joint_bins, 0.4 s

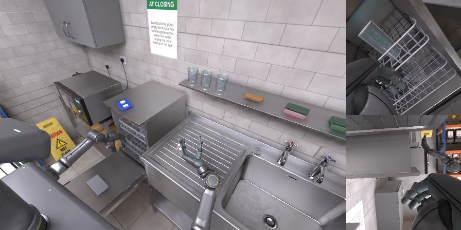R joints 21 -2 88 96 -53 142, 717 -24 250, 66 39 64, -11 90 -43, 89, tips 18 2 148, 25 109 149, 4 109 149, -15 109 144, -32 110 129. L joints 8 39 92 35 -58 -6, 622 530 -9, 9 13 -99, -99 14 -7, 86, tips 18 -3 148, 25 -107 149, 5 -108 149, -15 -108 145, -33 -110 128. Torso joints 871. Camera 95 -263 913, 70 40 -59, 49 -87 -1

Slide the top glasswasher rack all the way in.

done
